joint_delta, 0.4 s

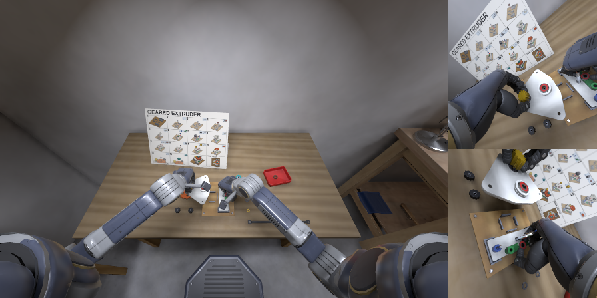R joints 46 18 -86 93 17 -62 0, 415 -15 33, -6 -6 -100, 76 65 -9, 8, tips 18 30 107, 18 63 108, 6 44 65, -10 43 57, -22 42 52. L joints 70 35 -109 117 5 -78 51, 414 141 127, 0 0 -100, -100 -1 0, 18, tips 14 -29 124, 23 -63 125, 6 -62 126, -10 -43 56, -22 -41 51. Torso joints 716. Base. Head 0 50. Camera 110 1 733, 64 0 -77, 0 -100 0

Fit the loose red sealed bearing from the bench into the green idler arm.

R505496496494498507496492t500503499i500496498m500500501r500500500l501499500 L500500501501501499500485t504474491i498515494m500512495r500501500l500500500 B500500500
